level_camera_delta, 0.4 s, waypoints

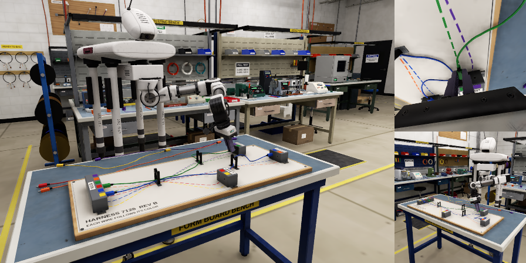R 152 382 1150, 30 94 16, -48 1 88, 11. Base. Camera 437, 0 25 97, 100 1 0

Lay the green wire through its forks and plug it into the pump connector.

R514500506500500499489 B500500499
